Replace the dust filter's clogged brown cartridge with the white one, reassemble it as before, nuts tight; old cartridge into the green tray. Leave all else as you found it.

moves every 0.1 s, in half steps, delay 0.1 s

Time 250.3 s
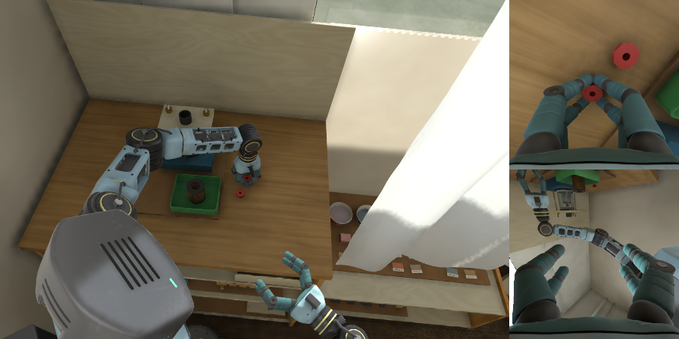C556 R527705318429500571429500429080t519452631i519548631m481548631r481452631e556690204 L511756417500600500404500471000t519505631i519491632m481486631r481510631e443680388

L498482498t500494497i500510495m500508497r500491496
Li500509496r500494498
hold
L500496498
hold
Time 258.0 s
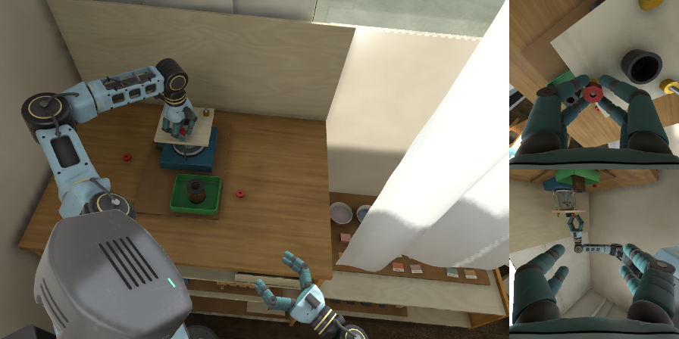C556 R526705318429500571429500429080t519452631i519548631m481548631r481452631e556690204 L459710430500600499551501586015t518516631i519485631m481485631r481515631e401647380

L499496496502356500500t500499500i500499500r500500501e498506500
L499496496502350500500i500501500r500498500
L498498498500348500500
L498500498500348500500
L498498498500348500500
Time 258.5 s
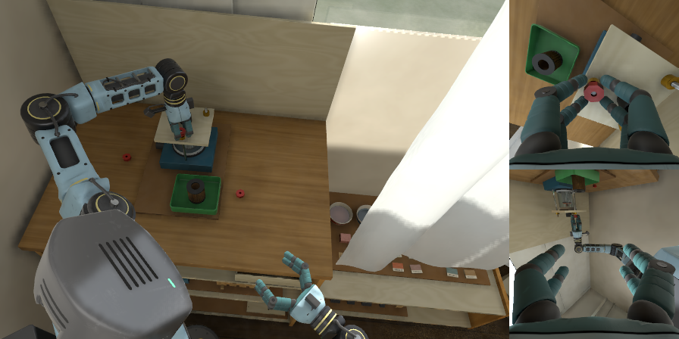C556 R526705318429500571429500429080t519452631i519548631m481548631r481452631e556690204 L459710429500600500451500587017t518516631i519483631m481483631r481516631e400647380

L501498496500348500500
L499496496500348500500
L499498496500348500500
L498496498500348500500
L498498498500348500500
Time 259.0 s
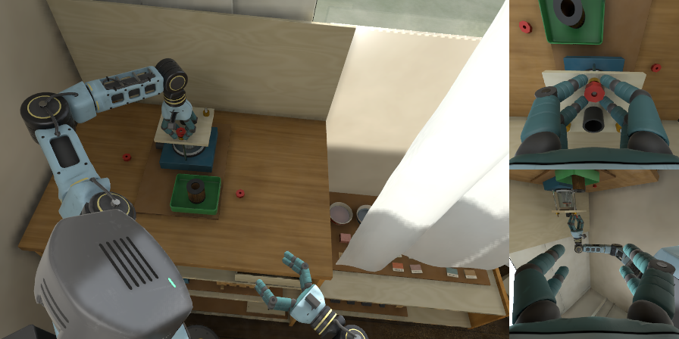C556 R526705318429500571429500429080t519452631i519548631m481548631r481452631e556690204 L459710429500600500400500495016t518516631i519484631m481483631r481516631e400646380

L498498498500348500500
L499498496502348500500
L501496496502348500500
L499496496502348500500e498506500
L499498496500348500500
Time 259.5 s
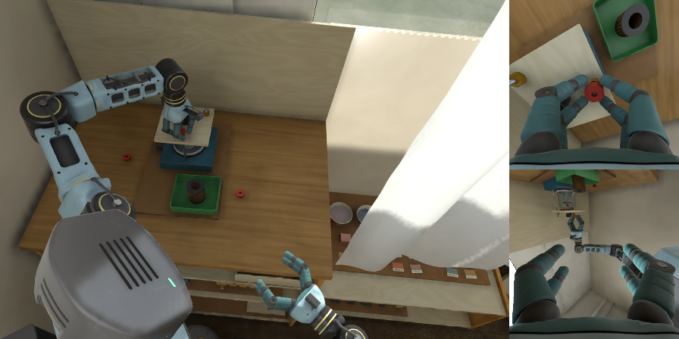C556 R526705318429500571429500429080t519452631i519548631m481548631r481452631e556690204 L459710429500600500461500408016t518516631i519484631m481483631r481516631e401645380

L498498498500348500500
L498498498500348500500
L498498498500348500500
L499498496502348500500
L499498496502348500500
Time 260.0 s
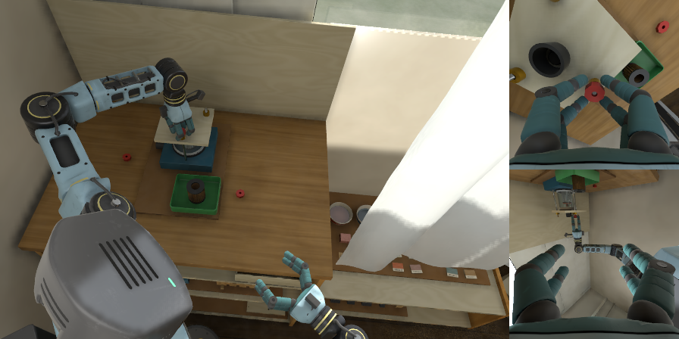C556 R526705318429500571429500429080t519452631i519548631m481548631r481452631e556690204 L458710429500600499565500424016t518516631i519484631m481484631r481516631e400646380

L501496496502348500500
L501496496500348500500
L499498496500356500500
L498498498500398500500
L498498498500446500500
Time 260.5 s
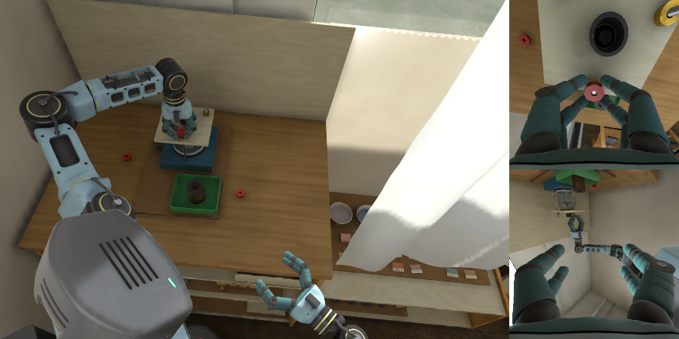C556 R526705318429500571429500429080t519452631i519548631m481548631r481452631e556690204 L459709429500600499599500513016t518516631i519484631m481484631r481516631e401645380

hold
L499498496500496500500
hold
hold
L500498498502502500500t500496500i500505500m500506500r500494500
L500498498502512500500
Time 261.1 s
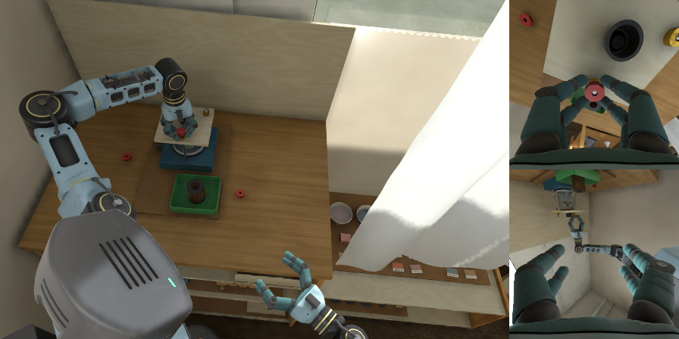C556 R526705318429500571429500429080t519452631i519548631m481548631r481452631e556690204 L458709429500600499593500536016t518516631i519484631m481484631r481516631e400645380

L500498498500552500500t500496500i500505500m500506500r500494500
L499498496500596500500t500496500i500505500m500506500
L499498496500630500500t500496501i500501500m500506500r500499500
L499498496500644500500t500496500m500506499
L499498496500650500500t500495500i500499500
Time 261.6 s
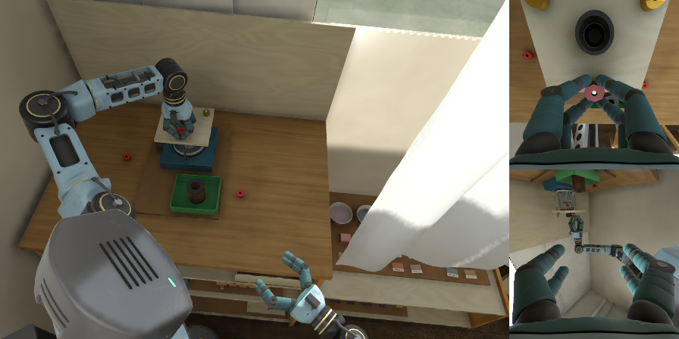C556 R526705318429500571429500429080t519452631i519548631m481548631r481452631e556690204 L458709429500600500598500482004t519509631i519489631m481493632r481511632e400645380

L501498496500652500500t500497498i500506497m500506497r500493497e500512502
L498498498500652500500t500491496i500516494m500514493r500484493
L498498498500652500500t499487493i500523489m500522488r500477489
L498498498500652500500t499487493i500522488m500522487r500478488
L501498496500652500500
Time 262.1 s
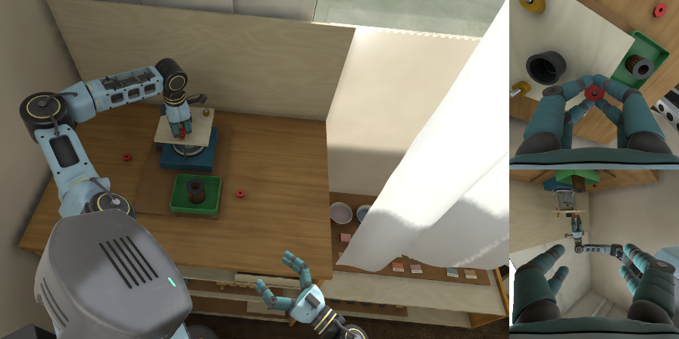C556 R526705318429500571429500429080t519452631i519548631m481548631r481452631e556690204 L458710429500600500528500404000t519505630i519493630m481496631r481507631e400646380

L501498496500652500500
L499498496500652500500i500520489
L499496496500652500500
L499496496498652500500
L499496496498652500500
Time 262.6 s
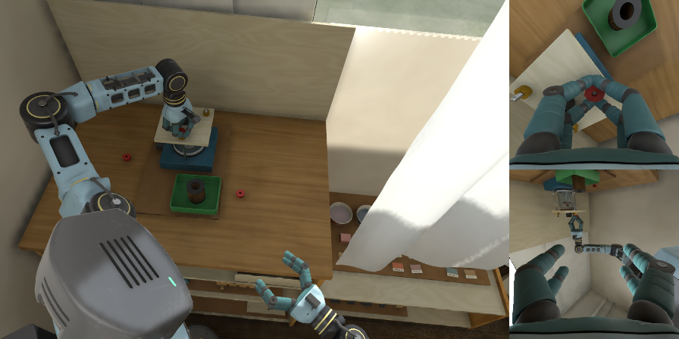C556 R527705318429500571429500429080t519452631i519548631m481548631r481452631e556690204 L459710429500600501426500432000t519502628i519494630m481496630r481507631e400646380

L499496496500652500500
L499496496500652500500
L499496496500652500500
L499496496500652500500
L499496496500652500500
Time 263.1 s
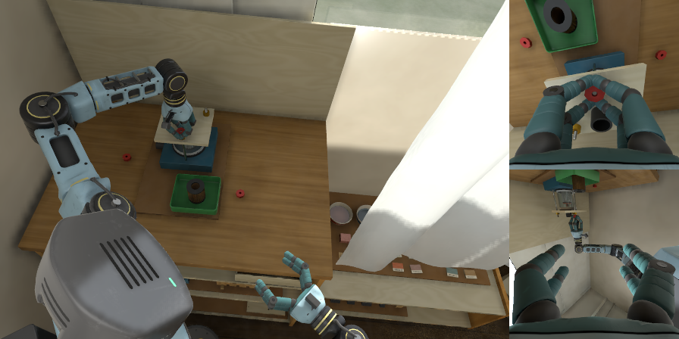C556 R527705318429500571429500429080t519452631i519548631m481548631r481452631e556690204 L459710429500600500407500536000t519502628i519494629m481496630r481507631e400646380

L498496498500654500500e500512502
L498498498500654500500
L498496498500652500500
L498496498500652500500
L498496498500652502500
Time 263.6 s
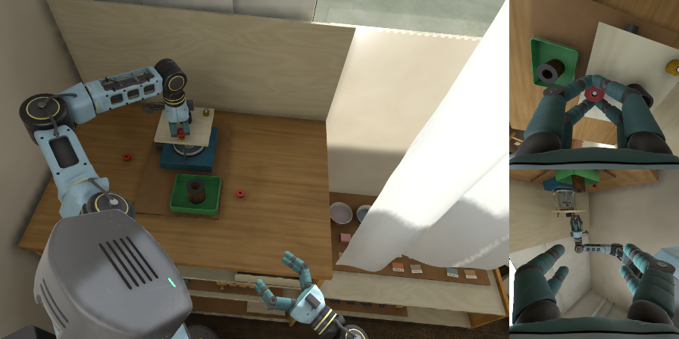C556 R526705318429500571429500429080t519452631i519548631m481548631r481452631e556689204 L459710429501600500491500600000t520502628i519494630m481496630r481507631e400647380

L498498498502644500500
L498496498502604500500
hold
hold
hold
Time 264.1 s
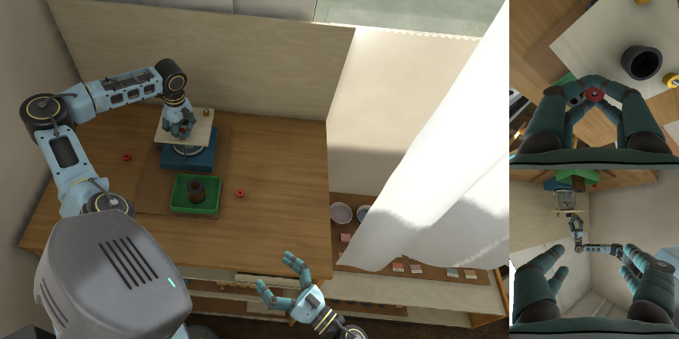C556 R526705318429500571429500429080t519452631i519548631m481548631r481452631e556689204 L458710429500600500563500577000t520502628i519494629m481496630r481507631e400647380

hold
L500496498500498500500t499492496
L500496498500496500500t499497498i500512494m500513492r500485492
Lt499506501i500500499m500499498r500498498
L500496498502488500500t499513502i500491501m500490500r500508500
L500498498502450500500t499513503i500490502m500489501r500509501
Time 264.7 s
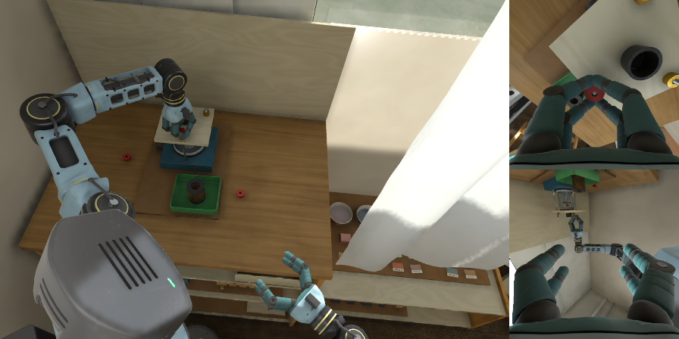C556 R526705318429500571429500429080t519452631i519548631m481548631r481452631e556689204 L458710429500600499563500577000t520504629i519494630m481495630r481507630e400647380

L499498496500408500500t499512502i500490501m500489501r500510501
L499498496500372500500t500505501i500493501m500491501r500505501
L499498496500356500500t500501500i500498500m500497500r500502500
L498498498500350500500t500498500m500501500r500499500
L498498498500350500500i500501500r500499500
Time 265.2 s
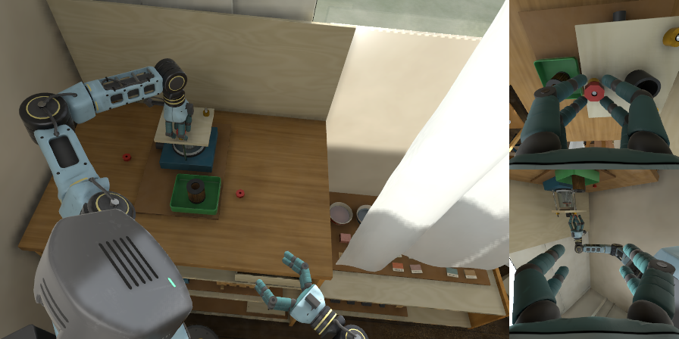C556 R526705318429500571429500429080t519452631i519548631m481548631r481452631e556689204 L459710429500600500504500600019t519518631i519482631m481482631r481517631e400646380

L498498498500348500500i500501500
L501498496500348500500i500501500
L501498496500348500500e502508502
L501498496500348500500
L498498498500348500500
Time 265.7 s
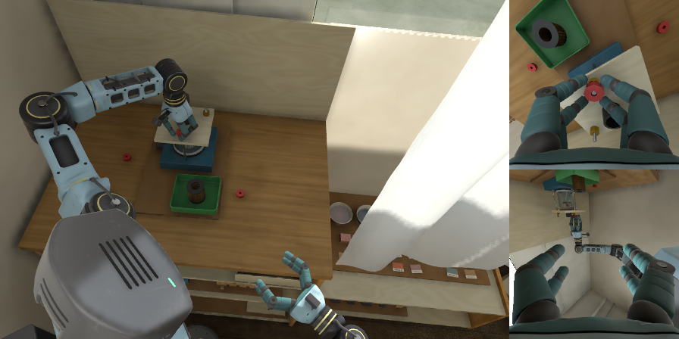C556 R526705318429500571429500429080t519452631i519548631m481548631r481452631e556690204 L459710429500600500412500548016t519516631i519484631m481484631r481516631e400646380

L498498498500348500500
L498498498500348500500
L499498496500350498500
L499498496500350498500
L499498496500348500500
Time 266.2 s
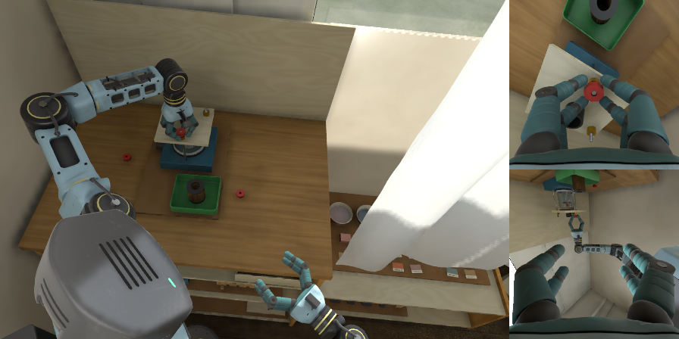C556 R526705318429500571429500429080t519452631i519548631m481548631r481452631e556690204 L459710429500600500418500443016t519516631i519484631m481484631r481516631e400646380

L500498498500348500500
L500498498500348500500
L500498498502348500500
L499498496502348500500
L499498496500348500500
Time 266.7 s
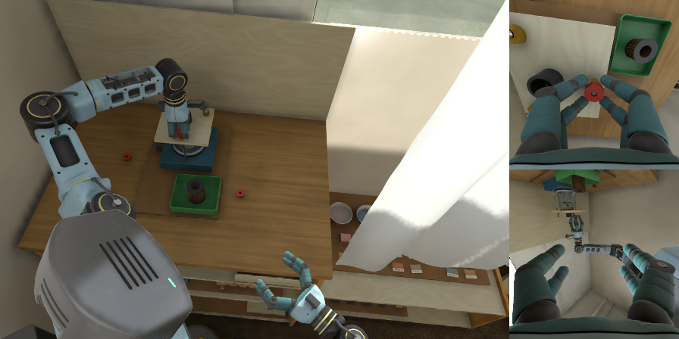C556 R526705318429500571429500429080t519452631i519548631m481548631r481452631e556690204 L459710429500600500514500401016t519516631i519484631m481484631r481516631e400645380

L499498496500348500500e502506502
L498498498500348500500
L498498498500348500500
L498498498500348500500
L499498496500356500500
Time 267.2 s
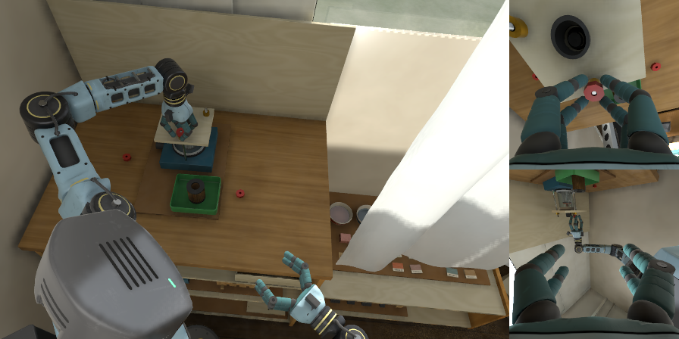C556 R526705318429500571429500429080t519452631i519548631m481548631r481452631e556690204 L458710429500600500591500459016t519516631i519484631m481484631r481516631e400645380

L501498496502398500500
L501498496502446500500
hold
L498498498500496500500
hold
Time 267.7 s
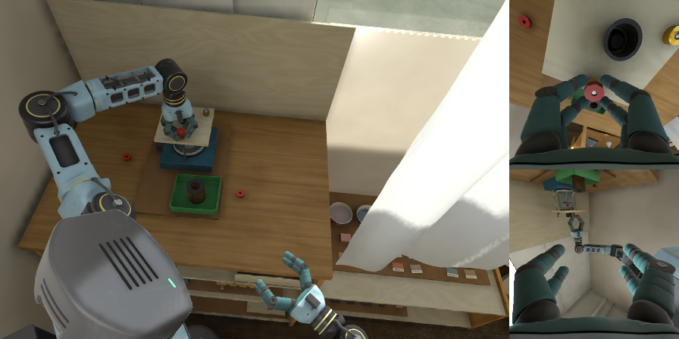C556 R526705318429500571429500429080t519452631i519548631m481548631r481452631e556690204 L459710429500600500594500535016t519516631i519484631m481484631r481516631e400645380

hold
L501498496500502500500t500495500i500505500m500505500r500495500
L501498496500512500500
L501498496500552500500t500495500i500505500m500505500r500495500
L498498498500596500500t500495500m500505500r500495500
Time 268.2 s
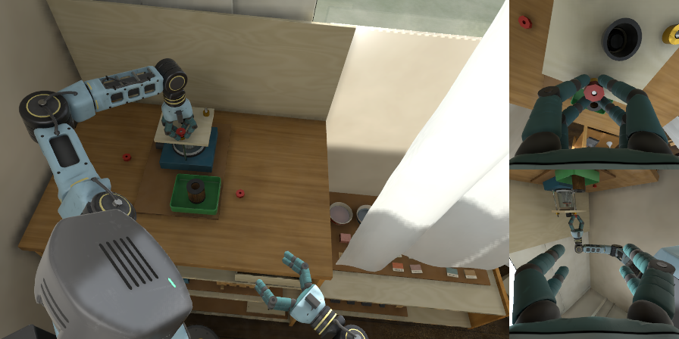C556 R526705318429500571429500429080t519452631i519548631m481548631r481452631e556690204 L459710429500600500595500532009t519512631i519487631m481488631r481512631e400645380

L498498498500630500500t500495500i500500499m500505500r500495500
L499498496500644500500t500495500i500499500m500505500r500495500
L499498496500650500500t500496500m500505500r500500499
L498498498500652500500t500495497i500509497m500508496r500491496
L498498498500652500500t499490494i500518492m500516491r500483491
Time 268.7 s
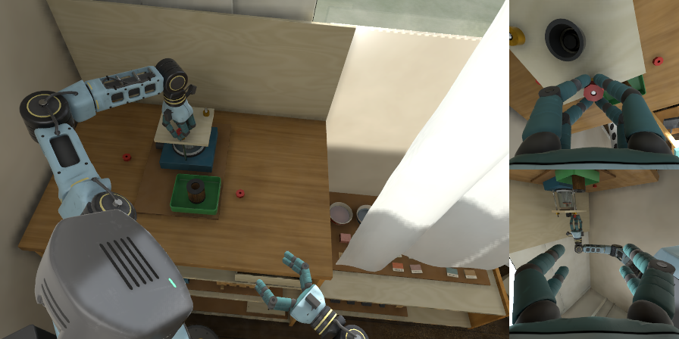C556 R527705318429500571429500429080t519452631i519548631m481548631r481452631e556690204 L459710429500600500587500451003t519507632i519487631m481491632r481509632e400645380

L498498498500652500500t499487492i500523488m500521487r500478487e502506502
L498498498500652498500i500520489r500479488
L499496496500652498500
L499496496500652498500i500519490
L499496496500652500500
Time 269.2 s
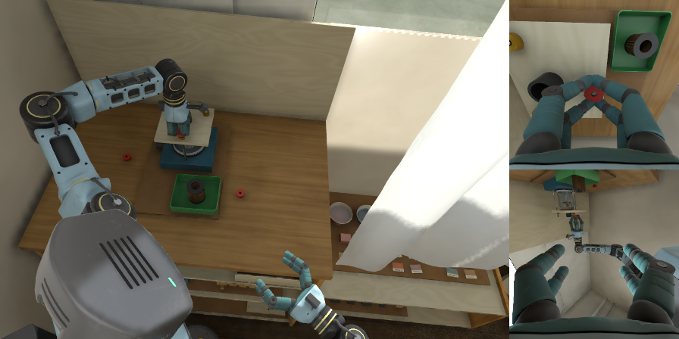C556 R526705318429500571429500429080t519452631i519548631m481548631r481452631e556690204 L458710429500600500483500401000t520502628i519493629m481495630r481506630e400645380

L499496496500652500500
L499496496500652500500
L499496496500652500500
L499496496500652500500e500512502
L499496496500652500500
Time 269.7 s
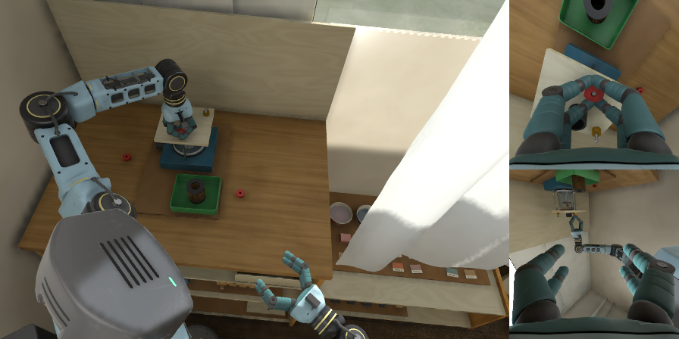C556 R526705318429500571429500429080t519452631i519548631m481548631r481452631e556690204 L459710429500600500404500471000t520501628i519493629m481495630r481506630e400645380

L499496496500652500500
L499496496500652500500
L499496496500652500500
L499496496500652500500
L499496496500652500500
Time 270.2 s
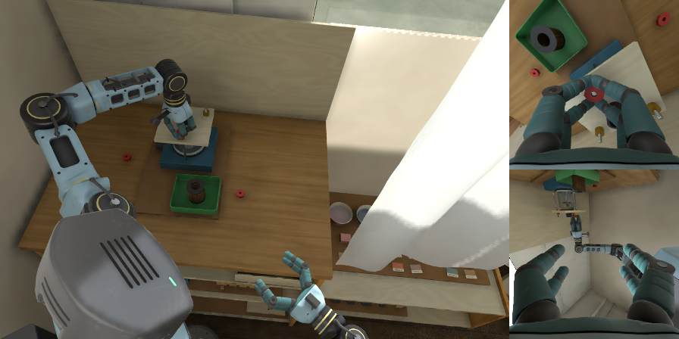C556 R527705318429500571429500429080t519452631i519548631m481548631r481452631e556690204 L459710429500600500432500573000t520501628i519494629m481495630r481506630e400646380

L499496496500652500500
L499496496500652500500
L499496496500652500500
L499496496500644500500
L499496496502602500500
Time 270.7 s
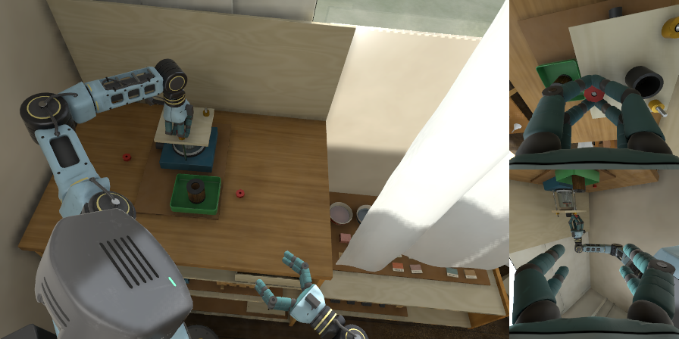C556 R526705318429500571429500429080t519452631i519548631m481548631r481452631e556690204 L459710429500600499535500594000t520501628i519494629m481495630r481506630e400646380

L499496496502556500500
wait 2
L499496496500500500500
hold
L499496496500498500500t499494497i500515492m500516491r500482490
L499496496500496500500t499502500i500506497m500506496r500493496
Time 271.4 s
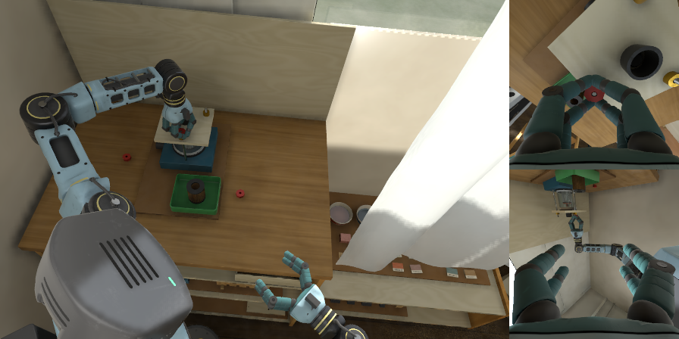C556 R526705318429500571429500429080t519452631i519548631m481548631r481452631e556690204 L459710429500600500565500576000t520501628i519494629m481495630r481506630e400646380

Lt499511502i500494501m500494500r500505500
L500496498500494500500t499514503i500490502m500489502r500509501
L500496498500470500500t499514503i500490502m500488502r500510501
L500498498500428500500t499510502i500492502m500489502r500509501
L498498498500388500500t499504500i500497500m500495500r500503500
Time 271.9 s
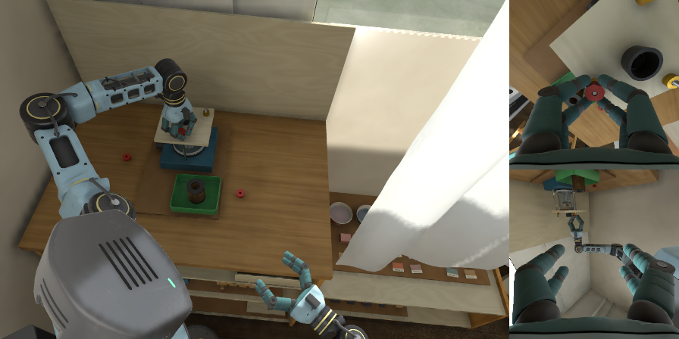C556 R526705318429500571429500429080t519452631i519548631m481548631r481452631e556690204 L458710429500600500562500578009t519512630i519488630m481489630r481512631e400646380

L498498498500364500500t500499500m500499500
L499498496500354500500i500501500m500502500r500499500e502506502
L499498496500350502500r500499500
L501498496500348502500t500499500r500499500
L500498498500348500500
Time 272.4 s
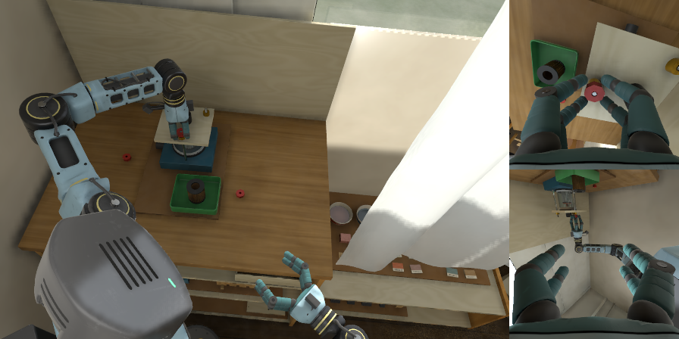C556 R526705318429500571429500429080t519452631i519548631m481548631r481452631e556690204 L458710429500600500472500596017t519517631i519484631m481483631r481517631e400646380

L500498498500348500500
L498498498500348500500
L499498496500348500500
L498498498500348500500
L499498496500348500500
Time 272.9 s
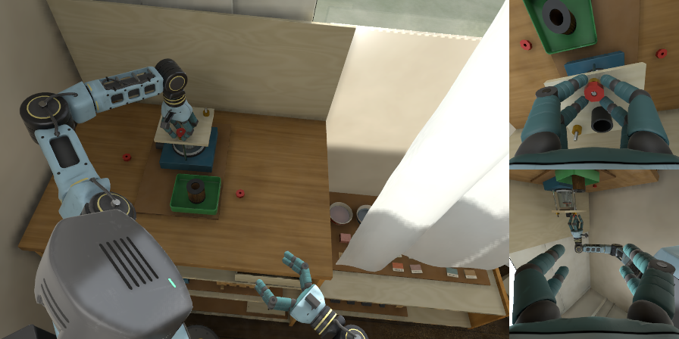C556 R526705318429500571429500429080t519452631i519548631m481548631r481452631e556690204 L459710429500600500404500528016t519516631i519484631m481484631r481516631e400646380

L498498498500348500500
L500498498500348500500
L500498498500348500500e498506500
L499498496500348500500
L499498496502348500500
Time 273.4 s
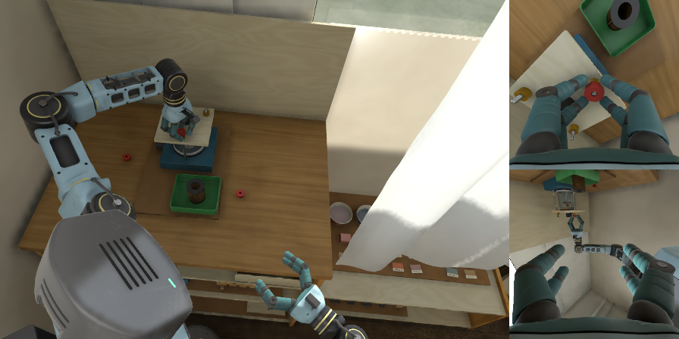C556 R526705318429500571429500429080t519452631i519548631m481548631r481452631e556690204 L459710429500600500441500419016t519516631i519484631m481484631r481516631e400646380

L499498496500348500500
L500498498500350500500
L498498498500350500500
L498498498500348500500
L498498498502348500500
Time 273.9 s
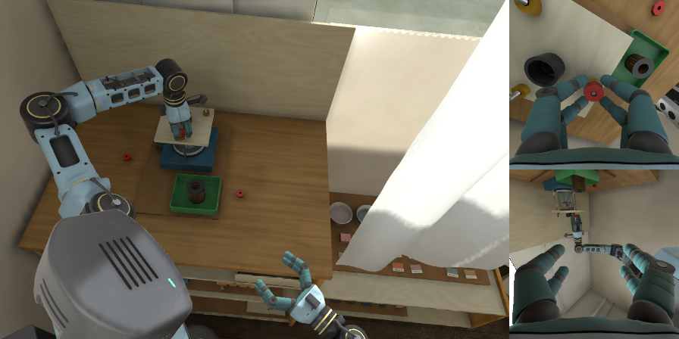C556 R526705318429500571429500429080t519452631i519548631m481548631r481452631e556690204 L459710429500600500536500407016t519516631i519484631m481484631r481516631e400646380

L499498496502348500500
L499498496500348500500
L501498496500348500500
L500498498500374500500
L500498498500422500500
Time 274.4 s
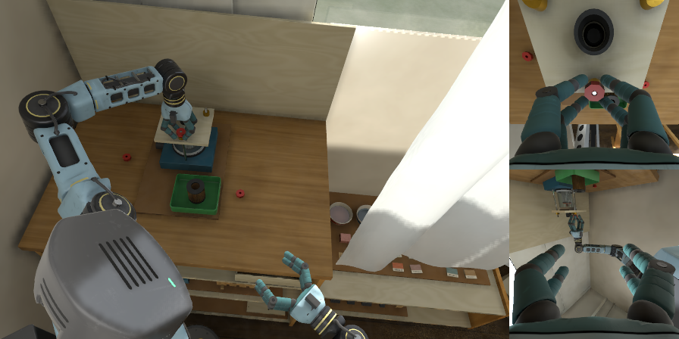C556 R526705318429500571429500429080t519452631i519548631m481548631r481452631e556690204 L458710429500600500600500502016t519516631i519484631m481484631r481516631e400645380

hold
hold
L499498496
hold
Lt500494500i500506500m500506500r500495500
L499498496500502500500
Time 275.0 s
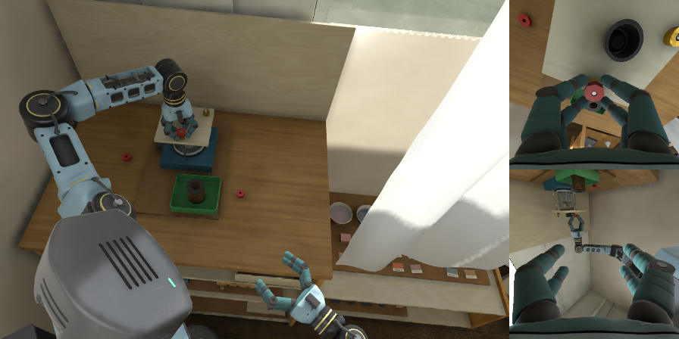C556 R526705318429500571429500429080t519452631i519548631m481548631r481452631e556690204 L458710429500600500593500536016t519516631i519484631m481484631r481516631e400644380

L501498496500512500500t500494500i500506500m500506500r500495500
L501498496500550500500t500494500m500506500r500495500e500512502
L501498496500596500500t500494500i500501500m500506500r500495500
L499498496500630500500t500494499i500500499m500506499r500495500
L499498496500646500500r500495500
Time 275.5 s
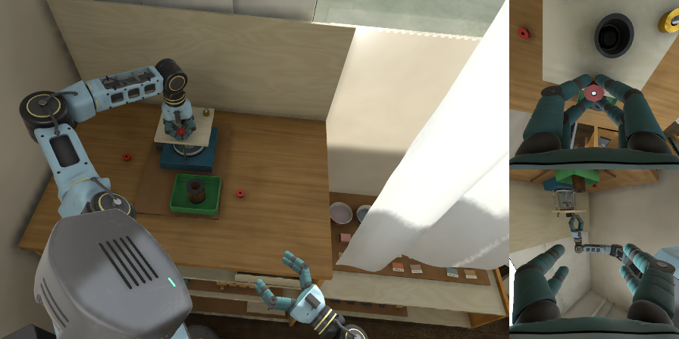C556 R526705318429500571429500429080t519452631i519548631m481548631r481452631e556690204 L459710429500600500599500512003t519508632i519489632m481492632r481510631e400645380

L499498496500650500500t499496498i500507497m500506497r500495498
L499498496500652500500t499491495i500516493m500514493r500487493
L498498498500652500500t499486493i500523489m500521488r500480488
L498496498500652498500t499486492i500523488m500522487r500479487
L499496496500652498500t499487493r500480488
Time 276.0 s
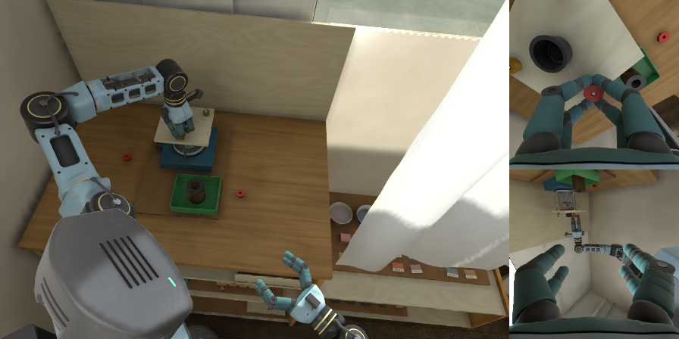C556 R526705318429500571429500429080t519452631i519548631m481548631r481452631e556690204 L459710429499600500557500418000t519504630i519491630m481495631r481507631e400646380

L499496496500652498500
L499496496500652500500
L499496496500652500500
L499496496500652500500
L499496496500652500500
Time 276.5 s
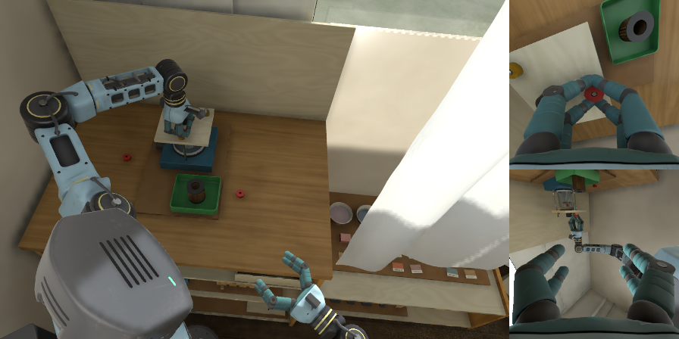C556 R527705318429500571429500429080t519452631i519548631m481548631r481452631e556689204 L459710429500600500452500412000t520500629i519493630m481495630r481507630e400645380

L499496496500652500500
L499496496500652500500e502508502
L499496496500652500500
L499496496500652500500
L499496496500652500500
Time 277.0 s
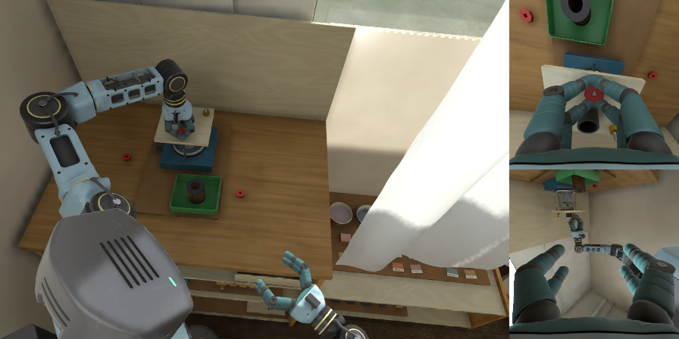C556 R527705318429500571429500429080t519452631i519548631m481548631r481452631e556690204 L459710429500600500400500504000t520500629i519494630m481495630r481507630e400646380

L499496496500652500500
L499496496500652500500
L499496496500652500500
L499496496500652500500
L499496496500652500500
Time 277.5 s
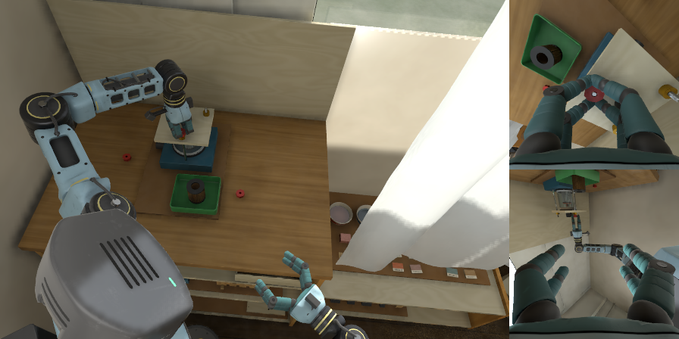C556 R526705318429500571429500429080t519452631i519548631m481548631r481452631e556690204 L459710429500600500449500586000t520500629i519494630m481495630r481507631e400646380

L499496496500652500500
L499496496500644500500
L499496496502604500500
hold
hold
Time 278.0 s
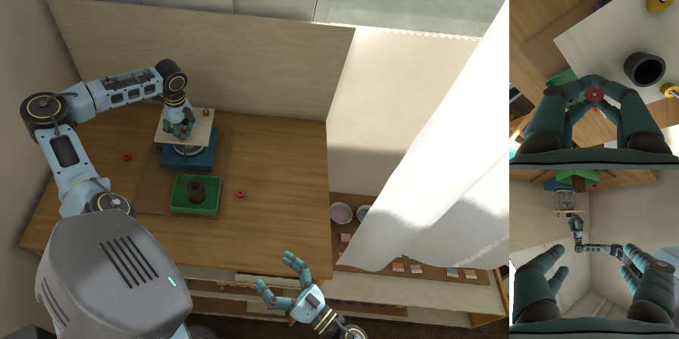C556 R526705318429500571429500429080t519452631i519548631m481548631r481452631e556690204 L458710429500600499558500582000t520500629i519494630m481496630r481507631e400646380

L499496496500504500500
hold
hold
hold
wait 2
L499494494e500510502
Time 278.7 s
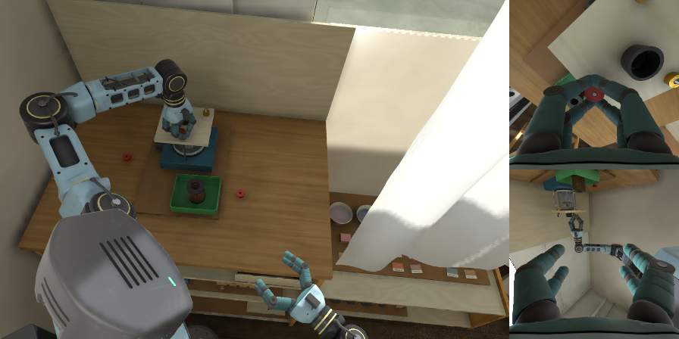C556 R526705318429500571429500429080t519452631i519548631m481548631r481452631e556690204 L458710429500600499565500576000t520500629i519494630m481496630r481507631e400646380

Le500512502
hold
hold
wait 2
L501494494500498500500t499493496i500516491m500517490r500482490
L501494494500496500500t499502499i500506496m500506495r500492495
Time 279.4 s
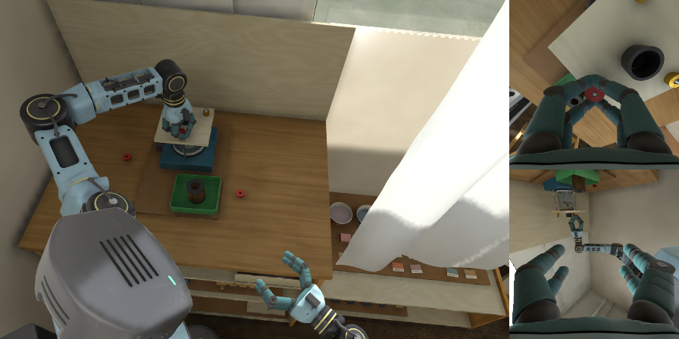C556 R526705318429500571429500429080t519452631i519548631m481548631r481452631e556689204 L458710429500600499565500576000t520500629i519494630m481496630r481507631e400647380

L501494494502494500500t499512502i500494501m500493500r500504500
L501494496502488500500t499514502i500490501m500488501r500508500
L501494496502454500500t499514503i500489502m500488502r500509501
L501496496500414500500t499510501i500491501m500490501r500508500
L498500498500380500500t499507500i500497500m500496500r500503500
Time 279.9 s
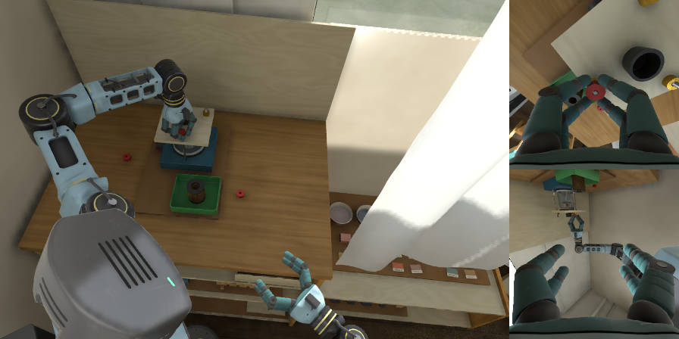C556 R526705317429500571429500429080t519452631i519548631m481548631r481452631e556689204 L458710429500600500557500582012t519514631i519486631m481487631r481514631e400647380

L498500500500364500500t499500500m500499500
L498498498500358500500t500497500i500501500m500501500r500499500
L498498498500356500500
L499498496500356500500i500501500m500501500
L499498496500356500500
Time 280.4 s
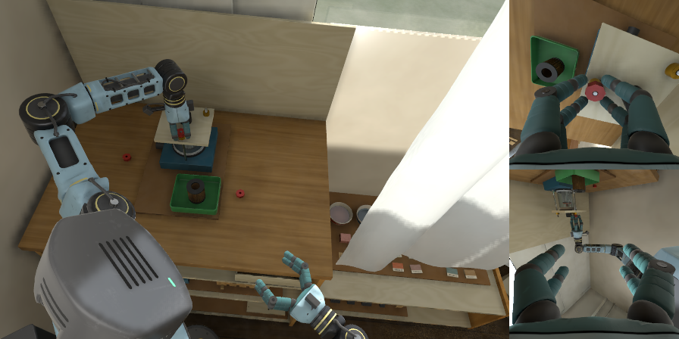C556 R526705318429500571429500429080t519452631i519548631m481548631r481452631e556690204 L459710429500600500476500597018t518517631i519483631m481483631r481517631e400646380

L500498498500356500500
L500498498500356500500
L498498498500356500500
L499498496500356500500
L499498496500356498500
